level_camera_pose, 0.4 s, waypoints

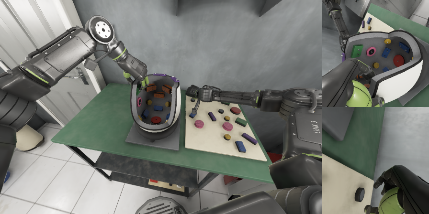R 227 456 602, 44 68 58, -77 -5 64, 26, tips 15 18 124, 15 74 125, 6 44 74, -10 40 66, -22 39 60. L -105 257 416, -12 91 40, -94 -22 24, 26, tips 13 -22 123, 20 -63 125, 6 -62 126, -10 -43 56, -22 -41 51. Base. Camera 507, 0 68 73, 100 0 0
R557614401544568558423495564026t500500500i500500500m500500500r500500500l500500500 L474564354488591540406478524026t500500500i500500500m500500500r500500500l500500500 B500500500

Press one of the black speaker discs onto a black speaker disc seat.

R557617401542576550423499564026 L474565354488591540406477524011t509445469i500526489m499523487r500501500l501501501
